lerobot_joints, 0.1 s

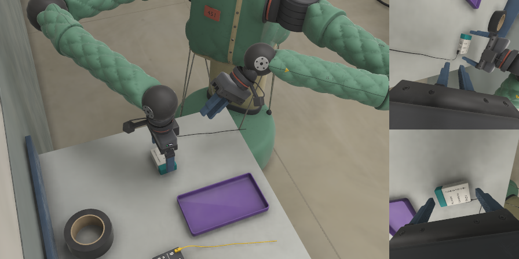R joints 103 21 -94 94 -78 90 -66, 770 71 900, 0 0 -100, -66 -75 0, 98. L joints 95 62 -77 136 77 -63 128, 635 147 971, 53 -46 -71, 53 -47 71, 22. Torso joints 445. Camera 1436 447 1930, -59 -25 -77, -41 91 2
{"right_j1.pos": 102.9, "right_j2.pos": 20.5, "right_j3.pos": -93.9, "right_j4.pos": 93.6, "right_j5.pos": -78.4, "right_j6.pos": 89.8, "right_j7.pos": -66.0, "right_grip.pos": 89, "left_j1.pos": 94.9, "left_j2.pos": 62.3, "left_j3.pos": -77.3, "left_j4.pos": 135.8, "left_j5.pos": 77.1, "left_j6.pos": -63.0, "left_j7.pos": 127.7, "left_grip.pos": 20, "t1.pos": 445.0}

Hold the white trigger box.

{"right_j1.pos": 101.9, "right_j2.pos": 20.7, "right_j3.pos": -94.4, "right_j4.pos": 94.0, "right_j5.pos": -79.4, "right_j6.pos": 89.0, "right_j7.pos": -65.8, "right_grip.pos": 89, "left_j1.pos": 94.9, "left_j2.pos": 62.3, "left_j3.pos": -77.3, "left_j4.pos": 135.8, "left_j5.pos": 77.1, "left_j6.pos": -63.0, "left_j7.pos": 127.7, "left_grip.pos": 20, "t1.pos": 445.0}
